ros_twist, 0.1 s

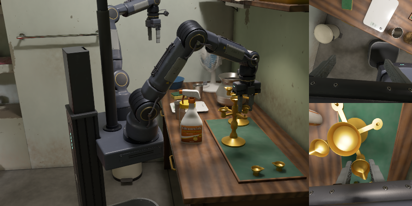R 503 -286 206, 0 0 -100, 98 -21 0, 37. L 371 416 430, 0 0 -100, 0 -100 0, 110. Base. Camera -373 -1369 727, 36 87 -34, 92 -39 -3

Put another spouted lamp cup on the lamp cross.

right_twist: {linear: {x: 0.004, y: 0.003, z: -0.009}, angular: {x: 0.00, y: 0.01, z: -0.04}}
right_gripper: {position: 0.028}
left_twist: {linear: {x: 0.000, y: 0.000, z: 0.000}, angular: {x: 0.00, y: 0.00, z: 0.00}}
left_gripper: {position: 0.110}
cmd_vel: {linear: {x: 0.000, y: 0.000}, angular: {z: 0.00}}
